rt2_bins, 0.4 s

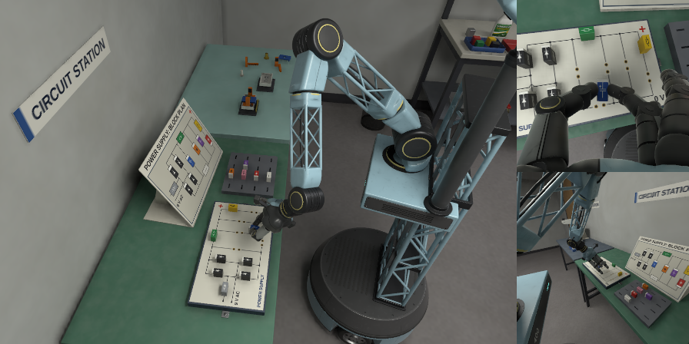R 502 402 92, 58 -4 -81, 1 -100 5, 11, tips 0 -19 175, 30 98 175, 0 15 177, -30 95 176. Camera 243 1141 1127, 23 -68 -70, -94 -35 2

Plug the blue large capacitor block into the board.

0 123 160 124 128 128 159 255 128 128 128 128 128 128 128 128 128 128 128 128
